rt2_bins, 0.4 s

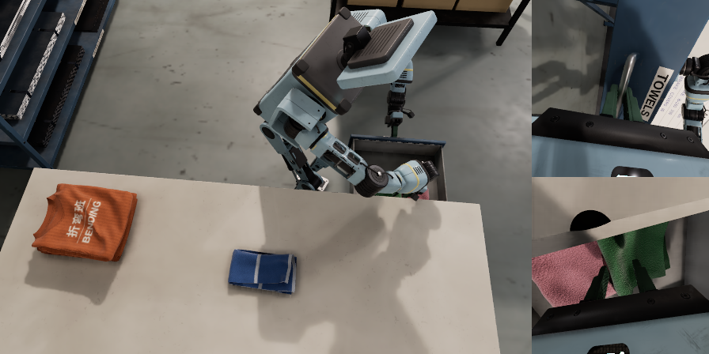R 497 -78 713, -22 -21 -95, -85 -45 29, 42. L 346 190 684, 46 -83 -33, 16 -29 94, 12. Base. Camera 480 -1023 2418, -27 36 -89, 83 56 -3

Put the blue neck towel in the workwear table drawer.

0 123 129 185 137 110 128 157 128 128 128 128 128 128 241 128 128 128
